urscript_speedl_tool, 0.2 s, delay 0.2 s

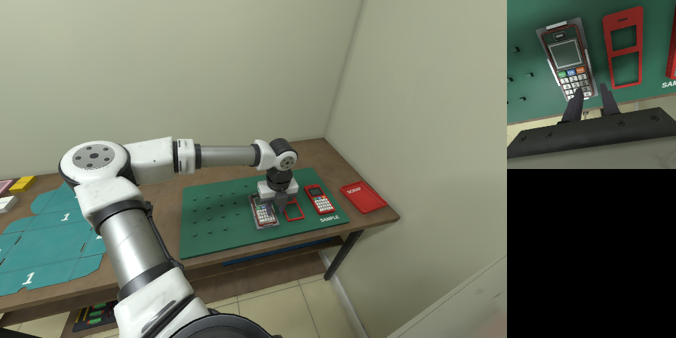R 70 509 384, 0 100 0, 97 0 23, 31. Base. Camera 569, 0 66 76, 100 0 0

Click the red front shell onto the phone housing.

speedl(in_tool([0.072, 0.126, 0.060, 0.00, -0.01, 0.00]), a=5)
rq_move(84)
set_base([0.000, 0.000, 0.00])
